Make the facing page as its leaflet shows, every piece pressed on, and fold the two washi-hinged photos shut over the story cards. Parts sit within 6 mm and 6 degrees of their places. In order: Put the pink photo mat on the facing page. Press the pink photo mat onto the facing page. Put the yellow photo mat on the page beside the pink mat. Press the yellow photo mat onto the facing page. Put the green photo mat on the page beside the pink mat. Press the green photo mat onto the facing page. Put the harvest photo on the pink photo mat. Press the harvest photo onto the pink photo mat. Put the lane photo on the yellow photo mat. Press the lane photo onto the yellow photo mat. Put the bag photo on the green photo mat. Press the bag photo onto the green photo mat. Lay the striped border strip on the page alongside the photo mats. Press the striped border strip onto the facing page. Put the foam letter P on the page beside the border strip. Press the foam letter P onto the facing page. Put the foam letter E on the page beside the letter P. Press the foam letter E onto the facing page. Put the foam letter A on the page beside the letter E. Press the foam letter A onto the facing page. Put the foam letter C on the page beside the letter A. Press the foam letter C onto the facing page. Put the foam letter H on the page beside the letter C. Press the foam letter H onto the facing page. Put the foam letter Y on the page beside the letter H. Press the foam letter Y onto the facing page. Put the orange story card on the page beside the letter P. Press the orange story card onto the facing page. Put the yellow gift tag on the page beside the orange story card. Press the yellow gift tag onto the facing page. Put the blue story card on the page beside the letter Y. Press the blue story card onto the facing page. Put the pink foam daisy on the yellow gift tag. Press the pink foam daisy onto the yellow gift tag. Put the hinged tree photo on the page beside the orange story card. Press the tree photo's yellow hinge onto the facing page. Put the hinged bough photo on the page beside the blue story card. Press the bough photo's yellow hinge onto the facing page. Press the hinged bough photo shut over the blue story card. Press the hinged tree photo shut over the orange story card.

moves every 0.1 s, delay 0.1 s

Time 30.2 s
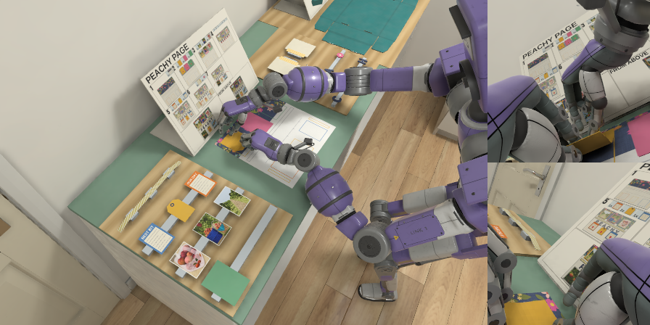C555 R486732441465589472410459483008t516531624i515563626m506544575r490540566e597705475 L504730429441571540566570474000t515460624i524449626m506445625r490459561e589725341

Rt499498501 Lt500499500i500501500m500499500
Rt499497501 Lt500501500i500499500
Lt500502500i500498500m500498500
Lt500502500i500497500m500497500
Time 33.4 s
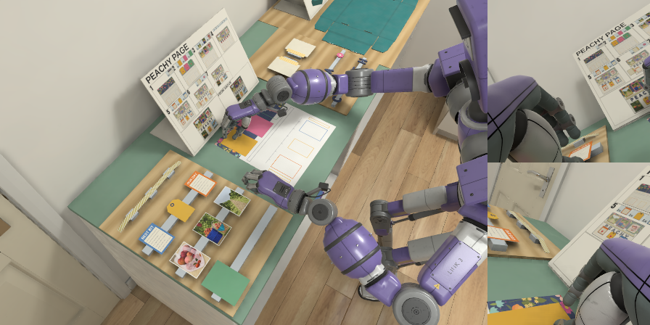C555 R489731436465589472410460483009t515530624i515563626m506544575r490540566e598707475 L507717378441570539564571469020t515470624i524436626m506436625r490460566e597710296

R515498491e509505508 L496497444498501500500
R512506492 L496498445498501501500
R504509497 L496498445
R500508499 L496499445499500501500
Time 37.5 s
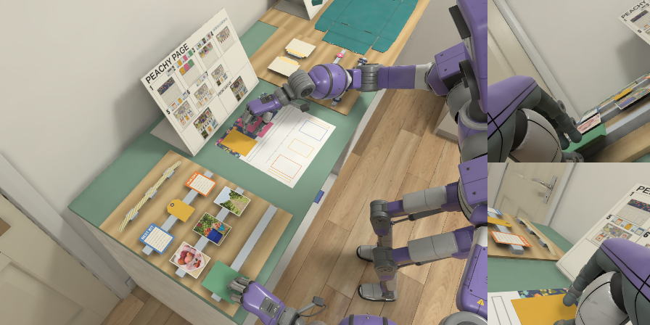C555 R506726437465589472410459483010t515529625i515563626m506544575r490540566e612710488 L497729310440571538561571465010t515465624i524441626m506439625r490460566e609689276

R523495549 L500497500499500500500t500495500i500507500m500505500
R522495549 L500492500t500495500m500505500
R523496549 L499484501m500505500
R523496549 L498478502t500495498i499504498m500502499r500500499
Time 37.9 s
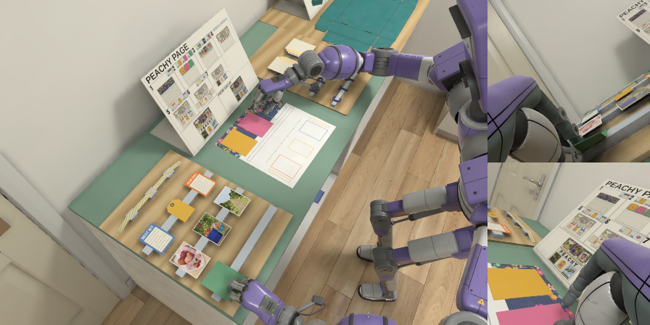C555 R517723460465589472410459483010t515529625i515563626m506544575r490540566e625704501 L497727311440571537561571463000t515461625i524447626m506445626r490460566e609688276

R523497550 L498479501i499505498r500500497
R522498551 L499489500t500494498i499504499
R520499544 Li499503499r500500497
R517499537 Lr500500497
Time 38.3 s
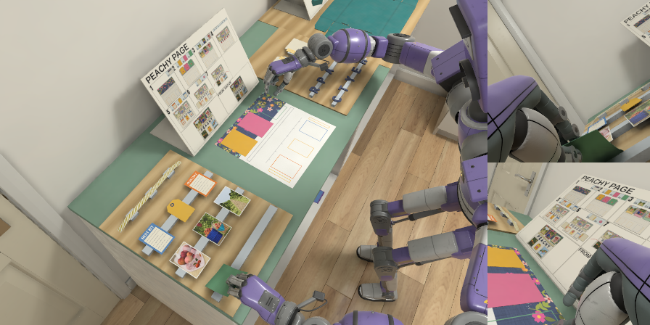C555 R526721481465589472410459483010t515529625i515563626m506544575r490540566e637697510 L496720311440571536561570463000t515460625i524449626m507446626r490460564e609684275

R512500525 Lr500499498
R505501512 Lt501496498
hold
hold
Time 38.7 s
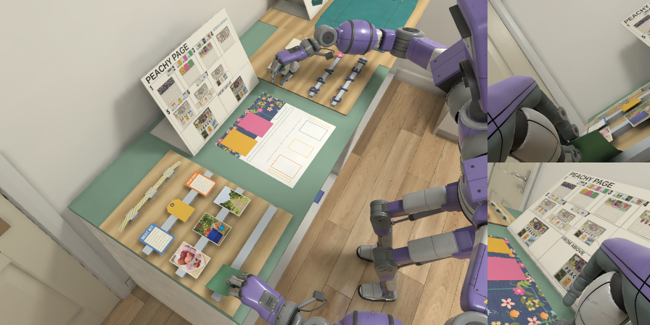C555 R531721493465589472410459483010t515529625i515563626m506544575r490540566e643694512 L496720311440571537561571463000t515460624i524449626m507445626r490459561e609684275

hold
L500488511
L501478523
L504476538
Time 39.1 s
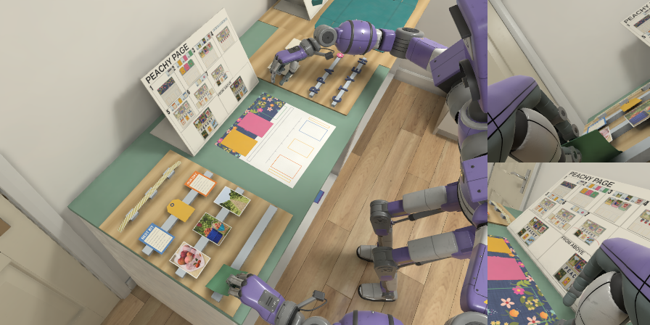C555 R531721493465589472410459483010t515529625i515563626m506544575r490540566e643695512 L496720311440571537561570463000t515460624i524449626m507446625r490459561e609684275

L506481548
L507486553500501500500
L508489553
L509492556
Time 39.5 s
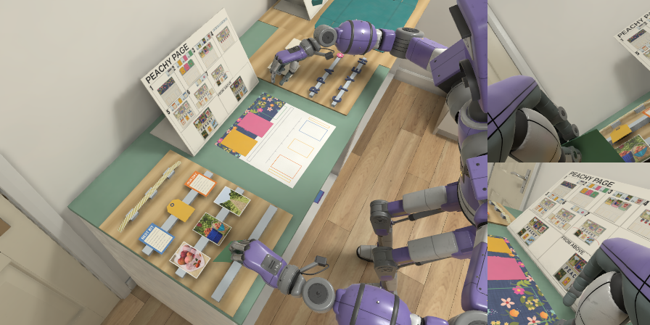C555 R531721493465589472410460483010t515529625i515563626m506544575r490540566e643695512 L498710331440571537561570463000t515460624i524449626m507446625r490459561e608681275

L509494557
L509496556500501500500
L509497556
L509498555
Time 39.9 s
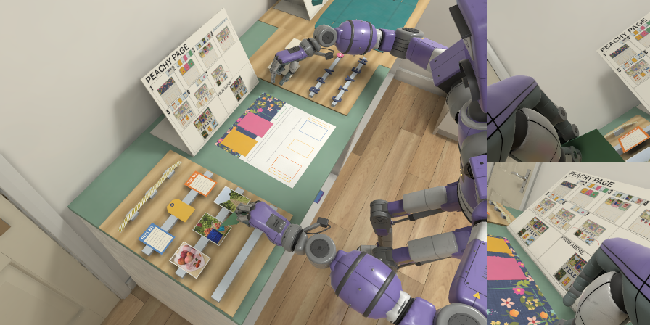C555 R531721493465589472410460483010t515529625i515563626m506544575r490540566e643695512 L502707355440571537560570462000t515460624i524449626m507446625r490459561e601683279

L510498556e476512522
L510499556e474511526
L509499555500501501500e475512528
L509500554i500502499m499502498r500500499
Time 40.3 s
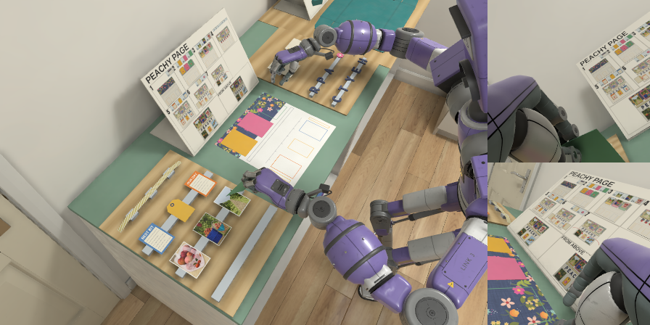C555 R531721492465589472410460483010t515529625i515563626m506544575r490540566e643695512 L506707379440571537560570462000t515460624i524449626m507446625r490459561e591688289

L510500555500501500500
L511501555
L510502555e479512542
L510502556e480510545
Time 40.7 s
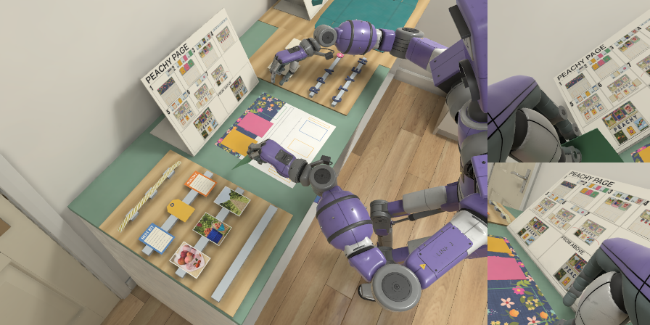C555 R531721493465589472410460483010t515529625i515563626m506544575r490540566e643695512 L509707399441571538560571462000t515460624i524449626m506446624r490459560e581695303

R500500500 L510502555e483510547
L511503554500501500500e487510548
L512503555e490509549
L511503556e493507552
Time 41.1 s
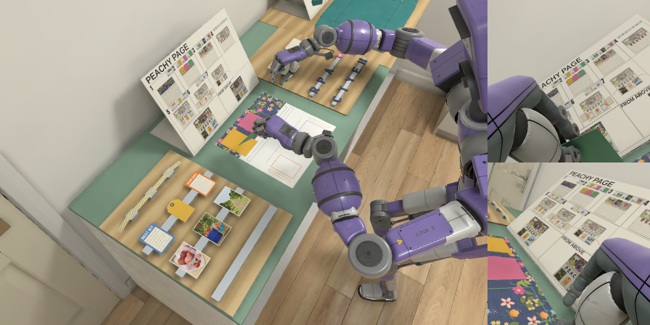C555 R531721492465589472410460483010t515529625i515563626m506544575r490540566e643695512 L514708425441571538559570461000t515460624i524449626m506446624r490459560e573699323

L511504554e497506551
L512505554e500504551
L513507555500501500500e504504553
L513507555e507502553
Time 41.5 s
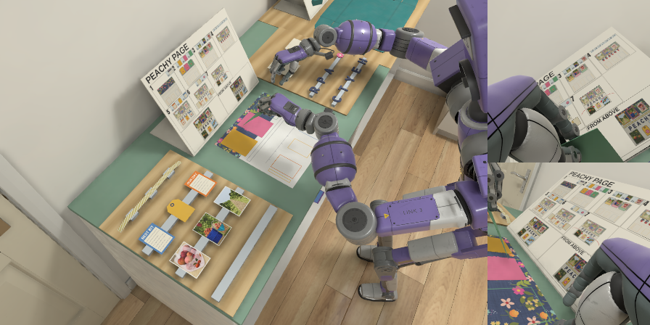C555 R531721493465589472410460483010t515529625i515563626m506544575r490540566e643695512 L518709446441571539559570461000t515460624i524449626m506446624r490459560e571701345

L513507552e507496550
L512508542e505490540
L509507529e503488526
L506504515e502492514
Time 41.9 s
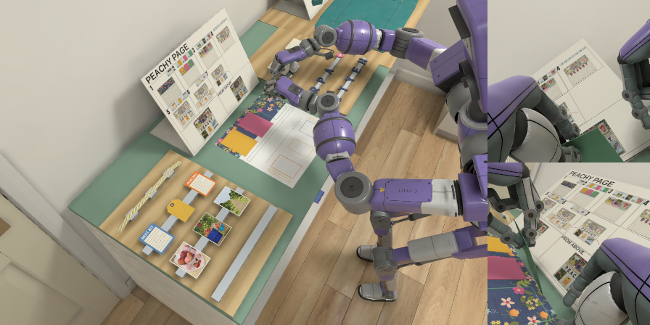C555 R531721493465589472410460483010t515529625i515563626m506544575r490540566e643695512 L524713470441571539559570460000t515460624i524449626m506446624r490459560e574700365

L502501505
L500500500
hold
L499501499501500500500
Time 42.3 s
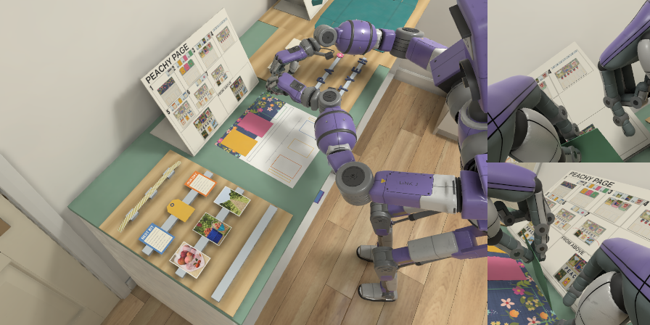C555 R531721492465589472410460483010t515529625i515563626m506544575r490540566e643694512 L525714474441571539559571460000t515460624i524449626m506446624r490459560e575698369

L500506499505497497500e501502501
R499500500 L501512498508494494500t501496499i499503499m501501500e502503503
R492501499 L505514497506495496500e503506500
R484503496 L509516495e503509496
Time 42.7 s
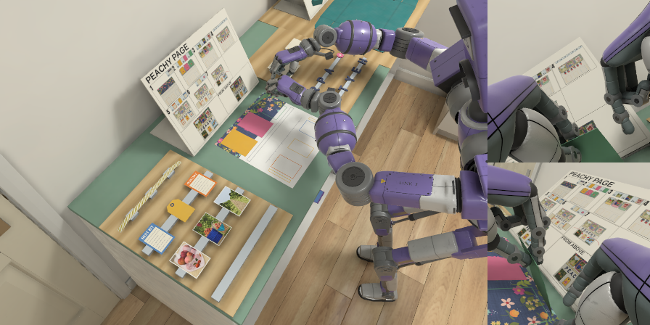C555 R531721492465589472410460483010t515529625i515563626m506544575r490540566e643695512 L525716473443571541563570468000t515460624i524449626m506446624r490459560e575699370

R478505490 L509516493
R474507485 L508516493
R474509482 L507513495
R476511481 L506513497
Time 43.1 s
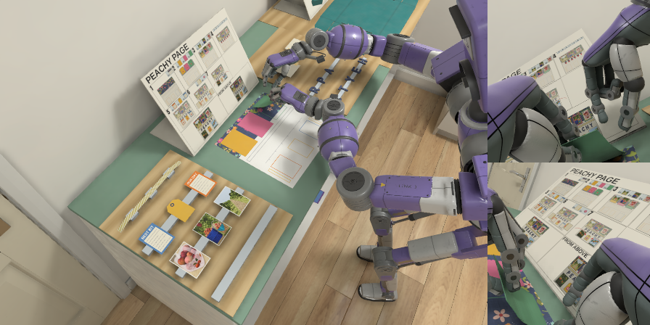C555 R523723489465589472410460483010t515529625i515563626m506544575r490540566e634699508 L529723471443570542564570470000t515460624i524449625m507445625r490459560e576703367

R481511483e482506490 L504513498
R487510487500500501500e488504493 L502512498
R493511493 L502510498
R497511497 L502508499
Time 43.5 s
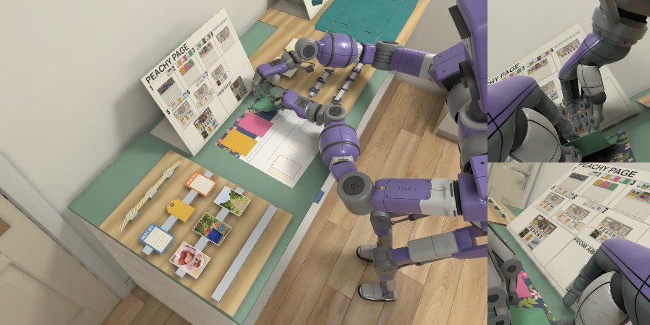C555 R515728482465589472410460483010t515529625i515563626m506544575r490540566e626702503 L531728470442570542564570470000t515460624i524449625m507445625r490459560e578706366

R500509501
R500507501
R500505500 L500500500
Lt501497499i499502499
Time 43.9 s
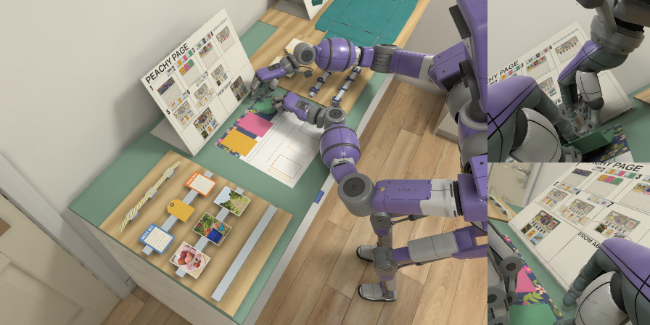C555 R514731481464589472411459483009t515530625i515563626m506544575r490540566e625704502 L531730470442570542564570470000t515460624i524449625m507445625r490459560e578707366

Rt500499500 Lt500499500i500501500m500501500
Rt500498500 Lt500501500i500499500m500499500
Lt500501500i500499500m500498500
Rt500497500 Lt500502500i500498500m500497500
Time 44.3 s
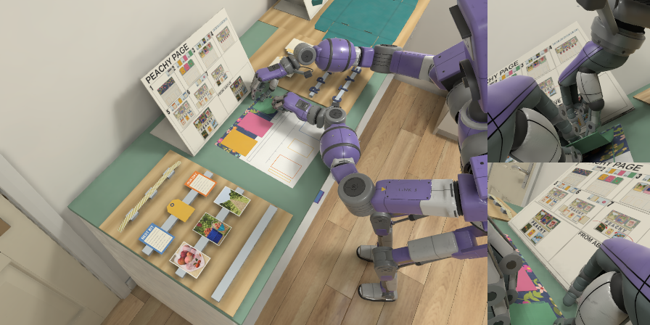C555 R514732481464589472410459483007t515531624i515563626m506544575r490540566e626704502 L531730470442570542564570470000t515461624i524448626m507445625r490459560e578707366

Lt500503500i500497500m500497500
Rt500496501 Lt500507500i500492500m500494500r500500501
Lt500507500i500492500m500496500r500501503
Rt499496501 Lt500507500r500501504
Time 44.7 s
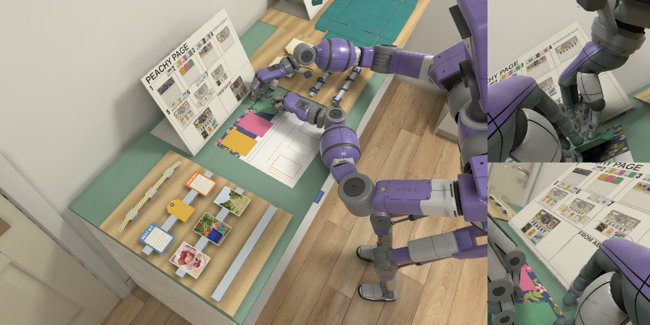C555 R514732481464589472411459483008t515531624i515563626m506544575r490540566e626704502 L531730469442570542564570470006t515464624i524445625m507441625r490459560e578707366

Rt499496501 Lt501505500r500501504
Rt499495501
L501499499t500501500
L502498498t500497500r500500501
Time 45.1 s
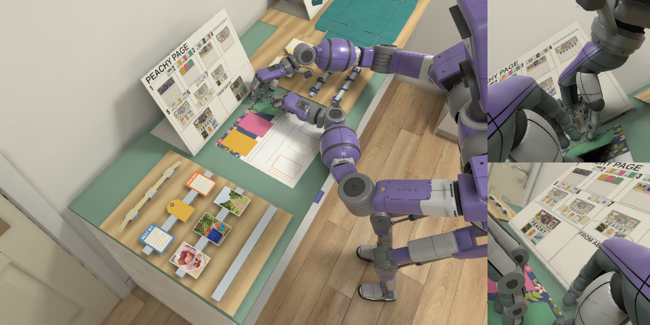C555 R514732481464589472411459483008t516531624i515563626m506544575r490540566e626704502 L531730470442570542564570470017t515471624i524439626m507439625r490460565e578707366

Rt498495502 L505498496
L509498494t500498500i500499500m499499500
Rt498494501 L512495492e497499491
L514492491m500499500e496498490
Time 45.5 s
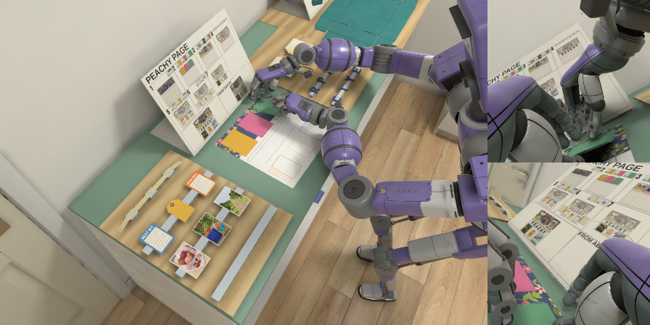C555 R514731481464589472411459483008t516531625i515563626m506544575r490540566e625704502 L533729468443570542564570470015t515469624i524439626m507439625r490460566e578708364

L509493494
Rt498494501 L503498498500500499500
hold
Rt498493501
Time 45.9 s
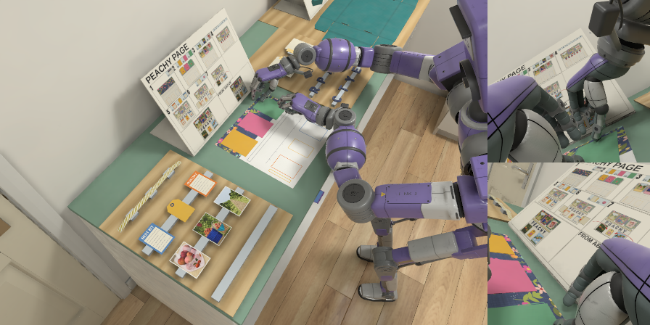C555 R514731481464589472411459483008t515530624i515563626m506544575r490540566e625704502 L537727465443571542565570470016t515469624i524438626m506438625r490460566e577707362

R500502500 L499499498t500502500i500498500m500498500
R498498497 L496493490
R498493494 L491487480
R505494489 L486485467499500501500e489490467
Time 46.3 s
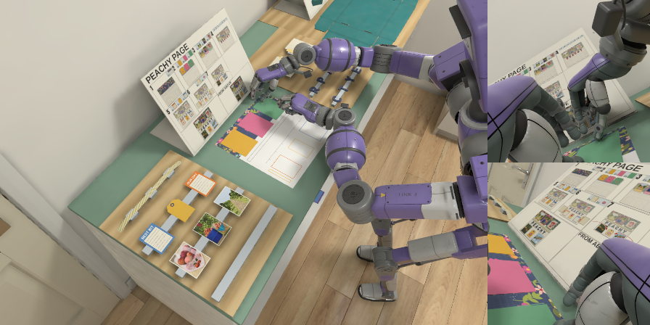C555 R513731481465589472410459483011t514528625i515563626m506544575r490540566e625703502 L537726464443571542565570470019t515470624i524436626m507436625r490460566e576707360

R513498488t501502500 L482487456e488488456
R512505492t501505500 L480490450499500501500e492489450
R505510497t501505499 L479492449e496490449
R500508500t501503499 L479494450499501501500e500489450
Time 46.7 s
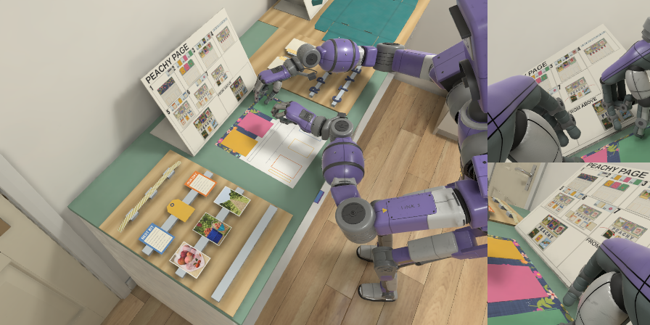C555 R517730477465589472410459483012t514526625i515563626m506544575r490540566e628703504 L530720446442571541564570469020t515471624i524436626m507436625r490460566e572703343

R500504500 L479495449e503488450
R500497500 L479495449499500500500e506487452
R501492499 L479496449499500500500e509487454
R508493494 L480497450499500501500e512487457
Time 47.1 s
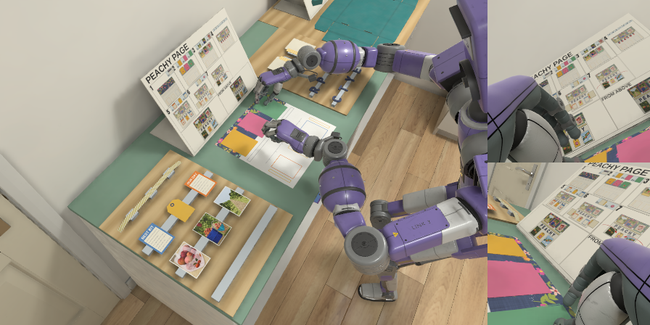C555 R517731477465589472410459483008t515531624i515563626m506544575r490540566e629704504 L521718425442571540563570468020t515471624i524436626m507436625r490460566e573698322

R514498490 L479497448499500501500e515486458
R512505492 L479497448e517486461
R504510497 L479499449499500500500e517486465
R500508500 L479500450499500501500
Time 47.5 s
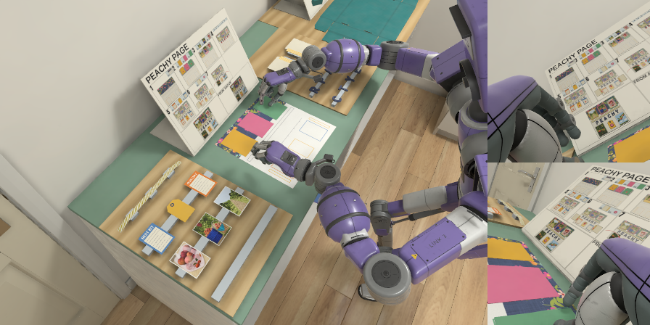C555 R521730474464589472410459483009t515530624i515563626m506544575r490540566e632703505 L513716403441570540562571467020t515471624i524436626m507436625r490460566e580692304

R500503500 L478499448499500501500
R500497500 L479500448499501500500
R501492499t499497501 L479500450499501500500
R508492494 L480500450499500501500
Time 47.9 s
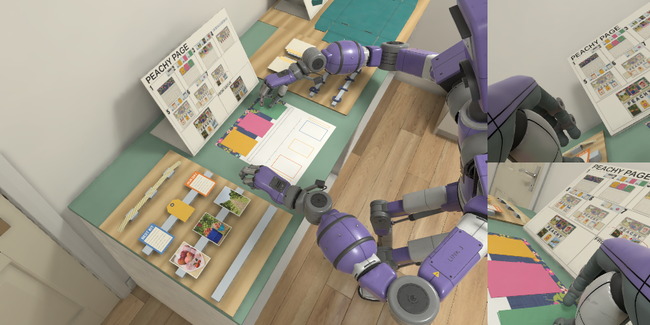C555 R521731474465589472410459483008t515531624i515563626m506544575r490540566e632703505 L504716381441571539562571465020t515471624i524436626m507436625r490460566e588688291

R515498490 L480501448
R512506492 L480502449499500501500
R504509497t500501500 L480503451
R500508499 L482506458499500500500
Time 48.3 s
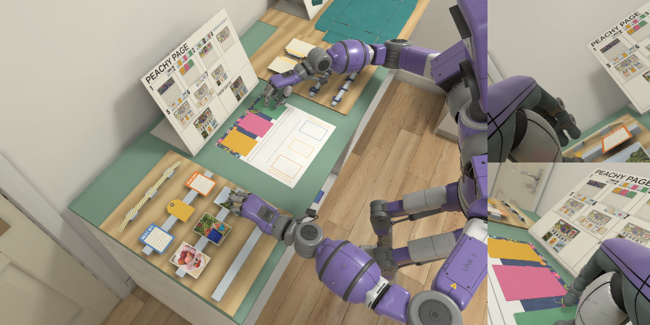C555 R526730471464589472411459483010t515529625i515563626m506544575r490540566e636702507 L496716360440570538561571464020t515471624i524436626m507436625r490460566e595688285

L487507468499500500500
Rt500498500 L492505482
R499503500 L497502495
Rt500497501
